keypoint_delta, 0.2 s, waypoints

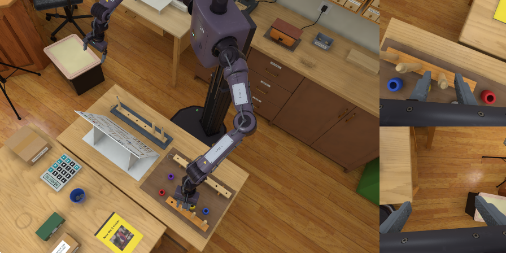R -438 1214 1083, -33 94 -10, -83 -24 51, 110. L 88 1345 273, -11 94 -33, -95 0 32, 40. Base. Camera 2326, 8 88 47, 100 -9 0

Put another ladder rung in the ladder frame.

R500500500 L500512500500499500500500499 B500500500
